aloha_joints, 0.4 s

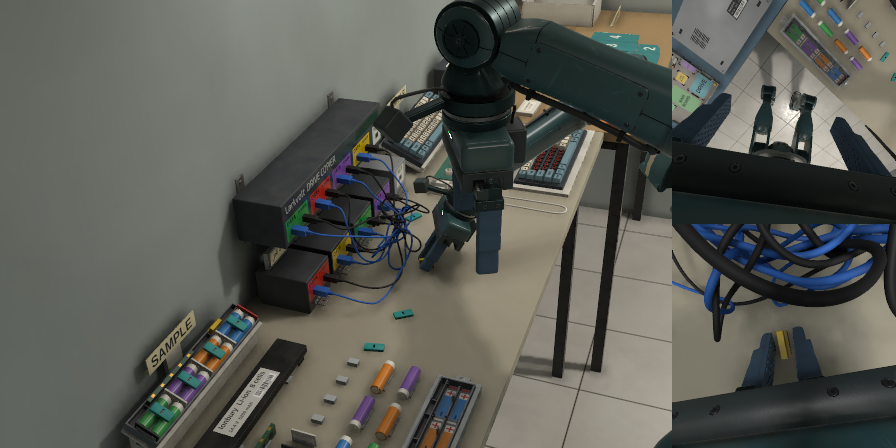R joints 54 94 -80 106 70 -36 27, 421 -501 16, 50 -3 -87, -6 -100 0, 21. L joints 148 10 -126 59 -33 105 -142, 455 102 465, 0 0 -100, 0 -100 0, 110. Torso joints 329. Base. Camera 602 806 915, -1 -85 -52, -100 6 -7
[2.584, 0.182, -2.199, 1.038, -0.567, 1.835, -2.478, 1.00, 0.950, 1.642, -1.404, 1.857, 1.227, -0.637, 0.470, 0.19, 0.329, 0.000, 0.000, 0.000]

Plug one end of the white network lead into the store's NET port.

[2.583, 0.181, -2.199, 1.037, -0.567, 1.836, -2.478, 1.00, 0.962, 1.738, -1.376, 1.951, 1.269, -0.667, 0.452, 0.19, 0.329, 0.000, 0.000, 0.000]
